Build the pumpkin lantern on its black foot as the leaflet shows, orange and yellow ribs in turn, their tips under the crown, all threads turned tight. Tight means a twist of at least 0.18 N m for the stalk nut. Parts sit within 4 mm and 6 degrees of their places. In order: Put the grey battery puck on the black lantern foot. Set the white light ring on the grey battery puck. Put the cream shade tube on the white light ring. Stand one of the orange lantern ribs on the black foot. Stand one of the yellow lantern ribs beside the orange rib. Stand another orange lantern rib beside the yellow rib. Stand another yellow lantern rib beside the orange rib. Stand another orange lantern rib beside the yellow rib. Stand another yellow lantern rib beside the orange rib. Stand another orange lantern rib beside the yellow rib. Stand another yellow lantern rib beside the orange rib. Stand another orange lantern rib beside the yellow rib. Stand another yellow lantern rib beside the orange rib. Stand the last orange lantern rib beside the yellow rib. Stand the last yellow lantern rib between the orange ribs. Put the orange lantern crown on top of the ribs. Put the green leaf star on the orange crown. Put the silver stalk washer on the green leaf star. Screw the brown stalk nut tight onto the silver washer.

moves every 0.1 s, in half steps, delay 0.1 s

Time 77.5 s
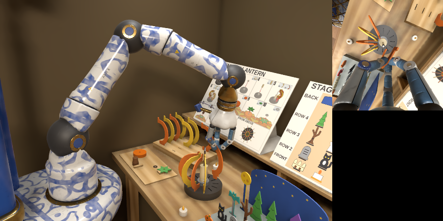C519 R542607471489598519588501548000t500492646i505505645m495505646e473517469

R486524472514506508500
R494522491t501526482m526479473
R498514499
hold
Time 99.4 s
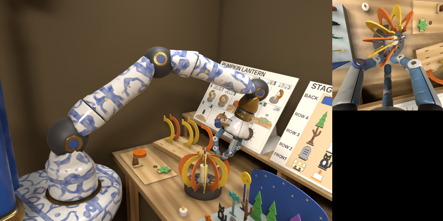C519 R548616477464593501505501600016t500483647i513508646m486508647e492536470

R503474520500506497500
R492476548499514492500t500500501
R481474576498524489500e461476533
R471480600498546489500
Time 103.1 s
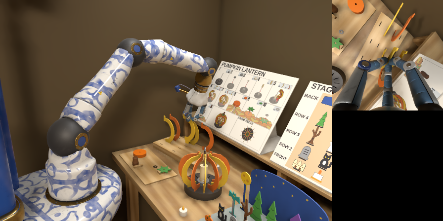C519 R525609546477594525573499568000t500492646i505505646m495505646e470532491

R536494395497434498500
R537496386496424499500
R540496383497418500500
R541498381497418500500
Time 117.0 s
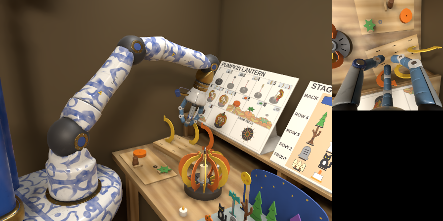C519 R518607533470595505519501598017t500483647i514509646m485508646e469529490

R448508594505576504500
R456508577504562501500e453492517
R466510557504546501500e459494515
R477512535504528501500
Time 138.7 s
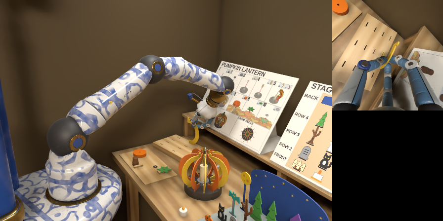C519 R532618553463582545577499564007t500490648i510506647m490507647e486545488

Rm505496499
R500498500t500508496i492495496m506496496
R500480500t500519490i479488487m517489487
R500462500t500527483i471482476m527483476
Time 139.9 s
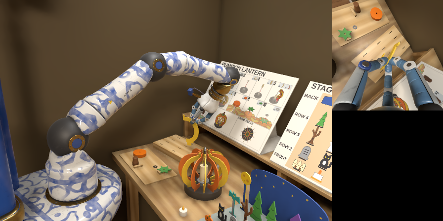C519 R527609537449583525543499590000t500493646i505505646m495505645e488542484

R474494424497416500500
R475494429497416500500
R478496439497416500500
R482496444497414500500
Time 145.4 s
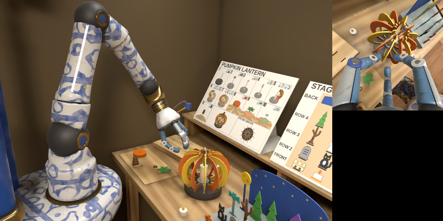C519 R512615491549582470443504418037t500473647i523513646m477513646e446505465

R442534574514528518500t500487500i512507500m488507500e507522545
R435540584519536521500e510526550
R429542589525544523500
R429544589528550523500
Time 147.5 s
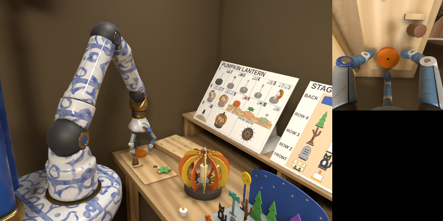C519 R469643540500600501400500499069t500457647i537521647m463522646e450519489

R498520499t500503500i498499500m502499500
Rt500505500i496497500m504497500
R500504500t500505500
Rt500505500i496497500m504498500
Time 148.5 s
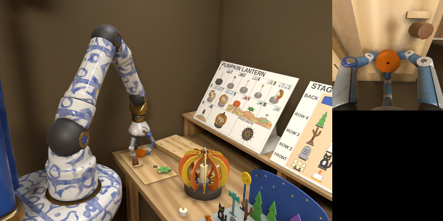C519 R469647540500600501400500499054t500466647i531517646m469518646e450521491

R500496500t500528488
R500484500
R501472498
R508472489
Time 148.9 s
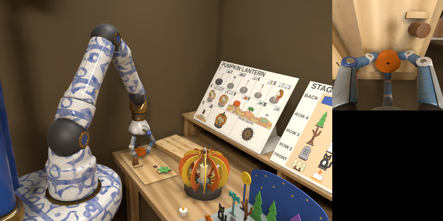C519 R469644540500600501400500499052t500467646i530517646m470518646e450521491

R520474480
R535468463500504500500
R548460446500506500500
R559452434499506502500
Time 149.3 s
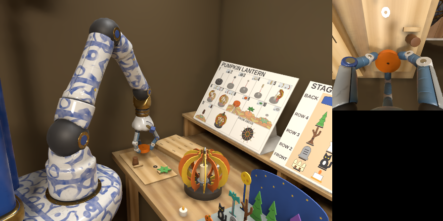C519 R475637534500600501400500501052t500467646i530517646m470518646e450516485

R565446429499506502500
R569442427498508499500
R570442425498510499500
R569442427497510500500
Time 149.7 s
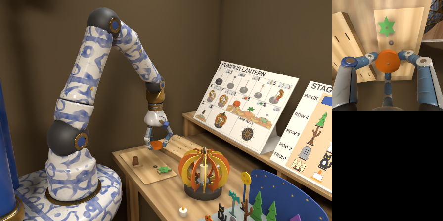C519 R490625518501600501400500507052t500467646i530517646m470518646e453509471

R569440427497510500500
R572442426498510499500
R572444426500512500500
R575448426499514502500
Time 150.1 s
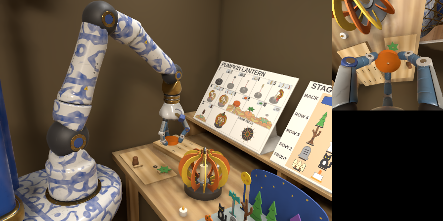C519 R505613502500600501401500515052t500467646i530517646m470518646e453505460

R575452426497516500500
R576464427498516499500e516504492
R578476428498516499500
R567490440498514499500
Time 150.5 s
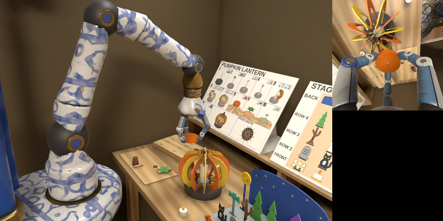C519 R522603486500600501404500526052t500467646i530517646m470518646e455504455

R552502454498512499500
R529510474
R513512490m532479482
R502508497
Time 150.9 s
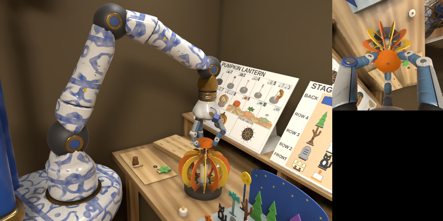C519 R532604477500600500406500533052t500467646i530517646m470518646e461506455

R500504500501502498500
hold
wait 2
R500502500
R501506498
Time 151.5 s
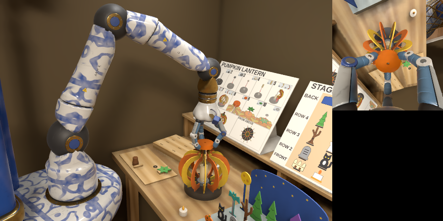C519 R532605477501600501406501534052t500467646i529517646m470518646e462506455

R501508498
R501508498
R500510500
R500510500
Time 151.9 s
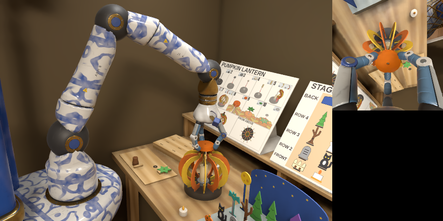C519 R532607477501600501406501534052t500467646i529517646m470518646e462507455

R500510500
R500510500
R500510500
R500508500
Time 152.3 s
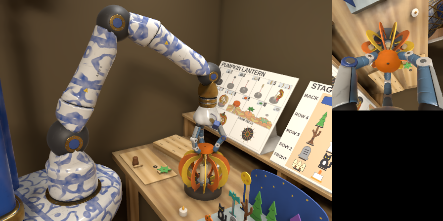C519 R532609477501600501406501534052t500467646i529517646m470518646e463507456

R500508500
R500508500
R500510500
R500510500
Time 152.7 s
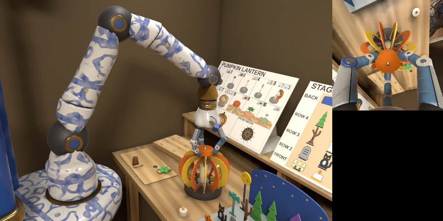C519 R532611477501600501406501534052t500467646i529517646m470518646e464508456

R500506500
R500502500
hold
hold
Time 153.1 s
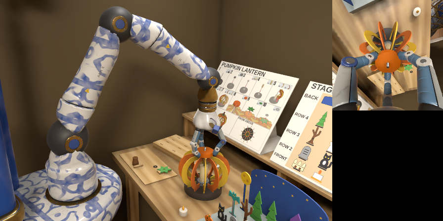C519 R532612477501600501406501534052t500467646i529517646m470518646e465508456

Rt500515495i480489492m520488492
Rt500501500i498499500m502499500
Rt500499500i501500500m499500500
Rt500499500i501501500m499501500
Rt500499500i501501500m499501500
Rt500498500i501501500m499501500
Rt500495500i504502500m496502500
Rt500495500
Rm498501500
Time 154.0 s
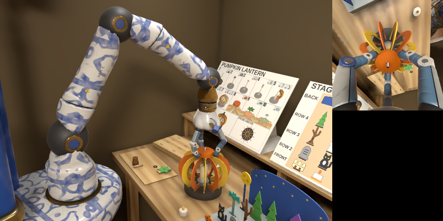C519 R532613477501600501406501534060t500462646i533519646m466520646e465508456

hold
R500494500
R500484500
R500478500
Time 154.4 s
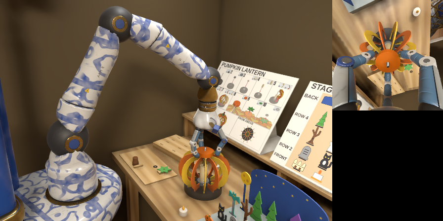C519 R532612477501600501406501534066t500459646i535520646m464521646e465508456

R500478500
R500484500
hold
R500498500
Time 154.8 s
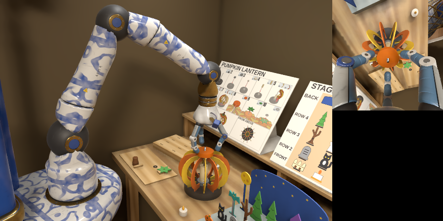C519 R532608477501600501406501534066t500459646i535520646m464521646e463507455

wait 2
Rt500498501i502501501m498501501
Rt500489503i510506503m491505503
Rt500477503i522512503m479512503
Rt500466500i529517500m471517500
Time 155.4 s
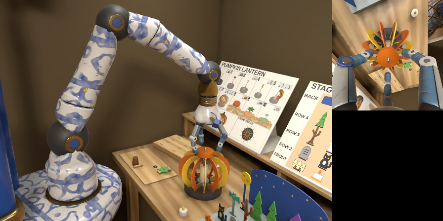C519 R532608477501600501406501534080t500451649i542524649m459524649e463507455

Rt500472497i525514497m474515497
Rt500484497
Rt500493498
hold
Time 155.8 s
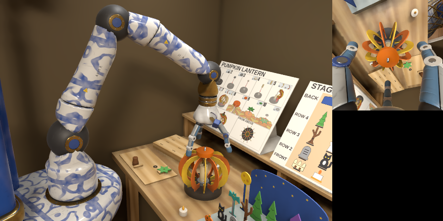C519 R532608477501600501406501534142t500419647i570540647m430541647e463507455

Rt500499500
R500498500
R500492500t500501500
R497490500t500506500i496498500m504497500
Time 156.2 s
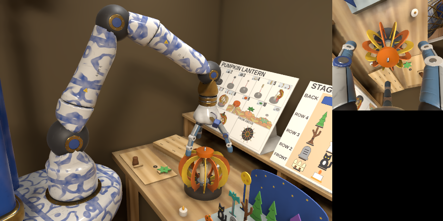C519 R532607477501600501406501534142t500417647i571540647m429541647e463507455

R495492504t500511500i491495500m509494500
R491494508t500512500i490494500m510494500
R486496512t500509500i491495500m510495500
R480496517t500506500i491495500m510495500
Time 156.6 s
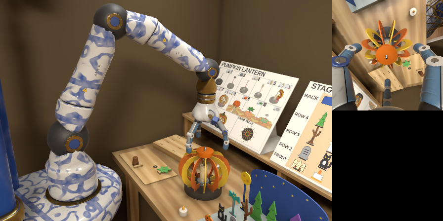C519 R531606478501600501406501534124t500430647i561535647m439535647e461506455

R476496522t500505500i491495500m510495500
R471498529499502502500t500505500i491495500m509494500
R466498532t500507500i491495500m510494500
R462500534500502500500t500508500i490495500m510494500
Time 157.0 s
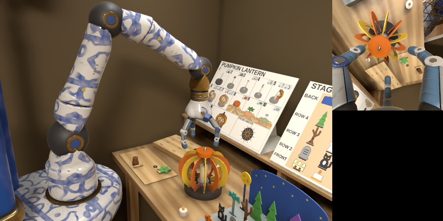C519 R525605484500600500406500535102t500437647i550529647m451528647e458505455

R458502536t500508499i490495499m510494499
R457506538500504500500t500508499i490494496m510494494
R460510537t500508500i490494492m510494491
R461516536502504501500t500508500i489494488m511494487
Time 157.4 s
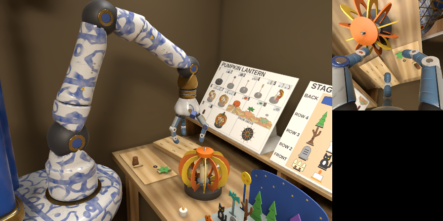C519 R516606492501600500407501537075t500448646i537522644m464520643e454504456

R462522534502506501500t500511496i490494490m509495491
R463528533500508500500t500512491i496498494m503498495
R467534528499508502500t500511489i497498498m503498499
R471540523502508501500t500511491i499499499m501500500
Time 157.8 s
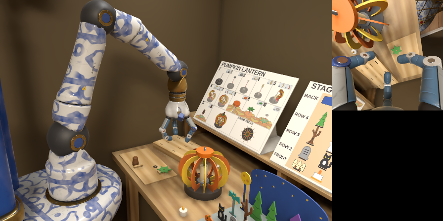C519 R507612499501600500409501541050t500462640i527516633m474515633e452504458

R476546519502508501500t500508499i493496497m506497497
R478550513500508500500t500496504i499499500m501500500
R482552511500508500500t500497500
R481552509502506501500t500501495e509514529
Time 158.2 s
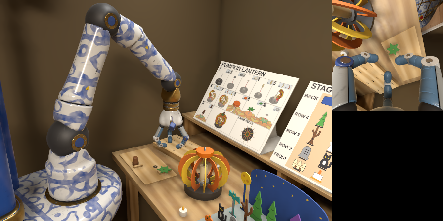C519 R502622503500600500411500547042t500467638i523513632m477514632e454506463

R484552505502506501500t500505495
R484552505501506498500t500505497i494496497m506496497
R486548505501504498500t500499500i500501500m499500500
R486546505t500501500i501501500
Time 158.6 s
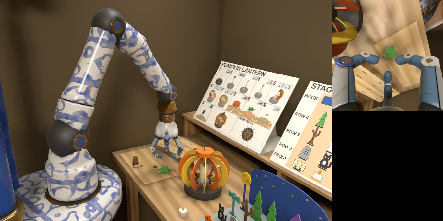C519 R498634504500600500414500551037t500471632i522512631m478513631e457509469

R489540504500502500500i503502501
R493534502m499501501
R497528500
R498522499
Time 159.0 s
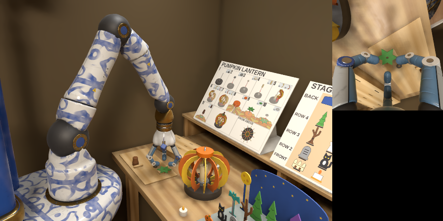C519 R496643505500600500414500552041t500472632i524514632m475514633e460513474

R498514499
R500508500
hold
R500500500
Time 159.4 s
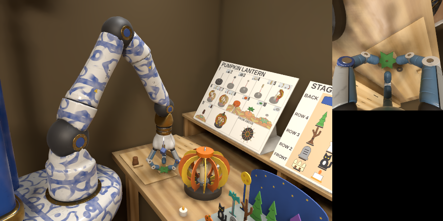C519 R496645505500600500414500552041t500472632i524514632m475514633e462515476

hold
hold
hold
R500510500
R500522500t500503500i498499500m503498500
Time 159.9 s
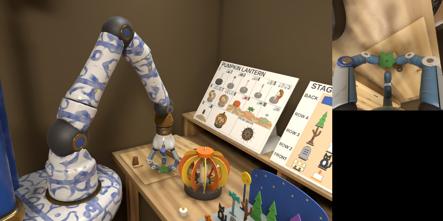C519 R496645505500600500414500552041t500472632i524514632m475514633e462515476

R500516500t500505500i496498500m504497500
Rm505497499
R500500500t500503500i496498500m505497499
Rt500499500i496497500m502499500
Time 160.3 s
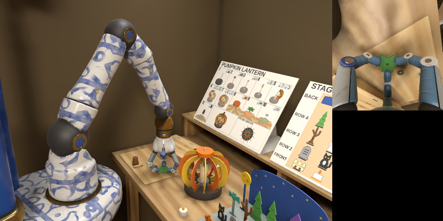C519 R496648505500600500414500552033t500476632i522513632m479512633e463517477

Ri500499500m500499500
Rt500501499i497499498m503498498
Rt500504498i495497497m506497497
R500496500i494497496m507497496
R500478500t500503498i495498497m506497497
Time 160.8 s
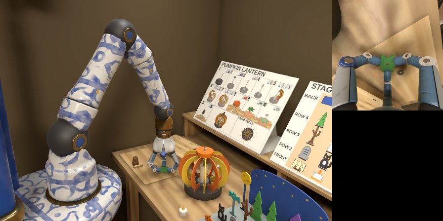C519 R496648505500600500414500552032t500475632i521511632m480511633e463517477

R501454498
R513426490
R529406481i495497497
R545398469t500504498i494497497m507496496
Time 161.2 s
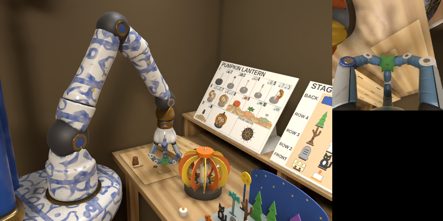C519 R498636504500600501414500552032t500475632i521511632m480511633e459512472

R557400460500498500500i493497496
R568406448t500505498m508496496
R574418440i493496496
R582438433
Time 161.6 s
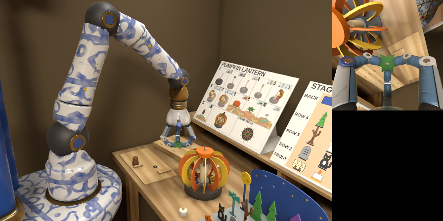C519 R511615494501600502414500551031t500476632i521511632m480511633e455505459

R584454430e523504492
R575474436
R558492448
R537504467
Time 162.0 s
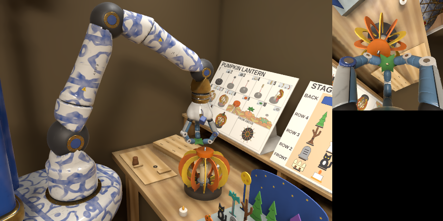C519 R528606480500600501414499551031t500475632i521511632m480511633e459506456

R518510486t500503499i495498498m505497497
R505508496
hold
Rt500503498
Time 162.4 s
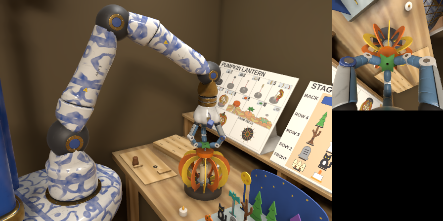C519 R532608477500600501414500551031t500475633i521511632m480511633e463507456

hold
hold
R500502500500498500500
R500506500
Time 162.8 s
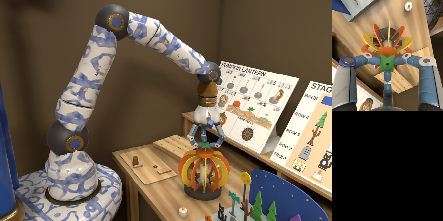C519 R532608477501600501414500551031t500475632i521511632m480511633e463507456

R500508500
R500510500
R500510500
R500510500
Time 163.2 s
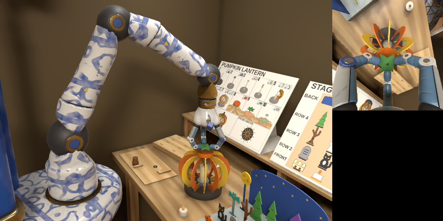C519 R532610477500600501413500550031t500475632i521511632m480511633e463507456

R500510500
R500510500
R500508500
hold
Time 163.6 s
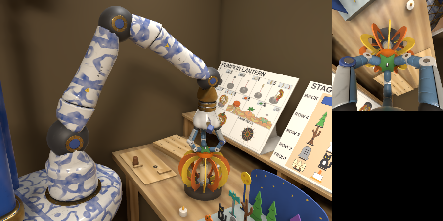C519 R532612477500600501413500550031t500475632i521511632m480511633e464508457

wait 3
Rt500501499i498499499m503499499
Rt500499500i501500500m499500500
Ri501501500m499501500
Rt500498500i502501500m498501500
Rt500497500i503502500m496502500
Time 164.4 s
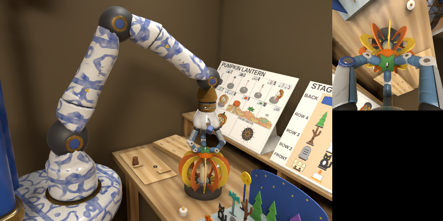C519 R532613477501600501413500550033t500475632i521512632m479512633e464508457

Rm497502500
hold
Ri501501500
R500490500
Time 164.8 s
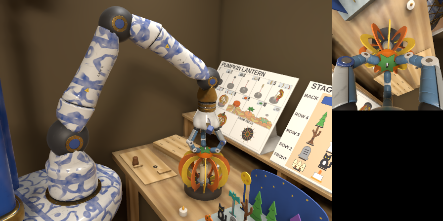C519 R532612477501600501413500550039t500472632i524513633m476513633e464508457

R500474500t500502500i499500500m501500500
R494470505500496500500t500506500i496498500m505498500
R479474515500492500500
R461488533500486500500t500501500i498499500m501499500
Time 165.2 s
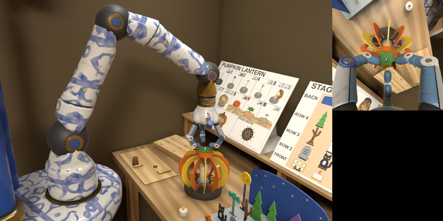C519 R531608478501600501412500548034t500476632i522513633m478513633e462507456

R440504550500478500500t500501499i497498498m503498498
R431526563499476502500t500501500i498499500m501499500
R430546568499476502500t500499500i498499499m502499499
R434562566500478500500t500502499i496498498m504497498
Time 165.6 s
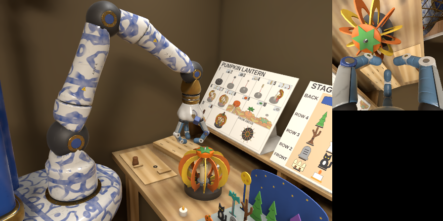C519 R517611490501600500406500534028t500477632i519511632m481511632e456505456

R435572561500482500500t500501500i499500500m501499500
R436574557502488501500t500503499i497499499m503498499
R437578555502490501500t500500501i502501502m498502502
R436576552502492501500
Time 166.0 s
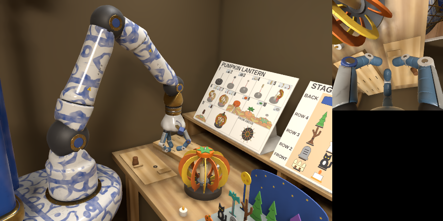C519 R503627503500600500402500522024t500479631i517510631m483509631e457507464

R434572548503494500500e500526554
R443562540501496498500
R456550529
R471538519
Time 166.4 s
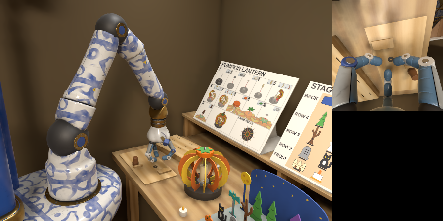C519 R490642513500600500402500518027t500478632i519511633m481511633e457513476

R487528508
R497516500
hold
R500500500
